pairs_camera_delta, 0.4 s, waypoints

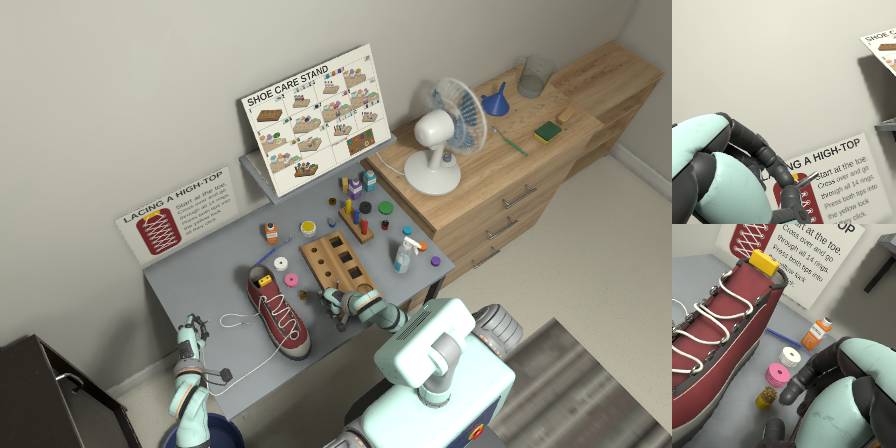R -32 245 1470, -30 58 75, -57 -74 35, 6, tips 14 26 91, 15 53 92, 5 36 62. L -322 238 1225, 13 -28 95, 48 86 19, 0, tips 15 -31 91, 16 -44 92, 5 -38 54. Base. Camera 1505, 3 -55 -83

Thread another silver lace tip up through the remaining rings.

R: position x=-53 y=+25 z=-13 rotation rx=-4.0 ry=+4.8 rz=+2.8 grip=+1 thumb thumb_x=+0 thumb_y=+0 thumb_z=+0 index index_x=+0 index_y=+1 index_z=+0 middle middle_x=+0 middle_y=+0 middle_z=+0 | L: position x=+57 y=+28 z=+136 rotation rx=-0.1 ry=-0.1 rz=+0.0 thumb thumb_x=+0 thumb_y=-4 thumb_z=-2 index index_x=+1 index_y=+4 index_z=-2 | base forward=+0 left=+0 turn_left=+0.0
